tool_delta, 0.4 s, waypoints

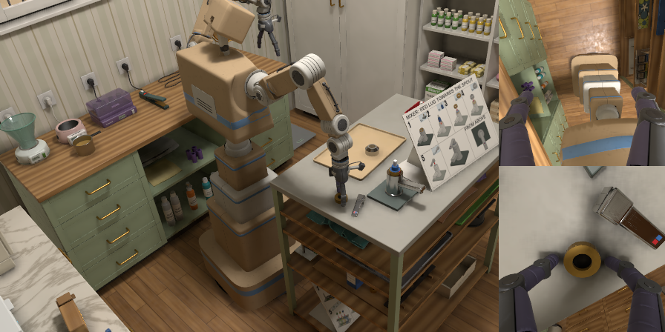R 178 1168 1371, -1 100 0, 3 0 -100, 61, tips 0 -39 146, 0 38 146. L -34 887 2153, 0 100 0, 57 0 -82, 126, tips 0 75 146, 0 -74 147. Base. Camera 2035, -8 58 81, 99 14 0

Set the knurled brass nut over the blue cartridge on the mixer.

R500500500500500500487t500507500i500493500 L500500500 B500500500
